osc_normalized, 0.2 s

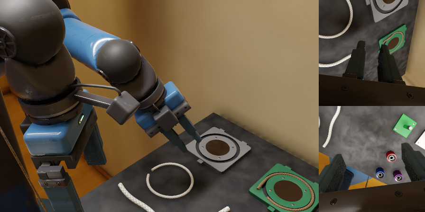R 483 73 225, 10 9 -99, 74 -68 1, 94. L 409 323 123, 30 48 -83, 27 79 55, 24. Camera 801 -30 575, -67 48 -57, 59 81 -1

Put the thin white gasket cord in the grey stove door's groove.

[0.000, 0.000, 0.000, 0.000, 0.000, 0.000, -1.00, 0.018, -0.083, -0.062, 0.214, 0.212, -0.376, 0.48]
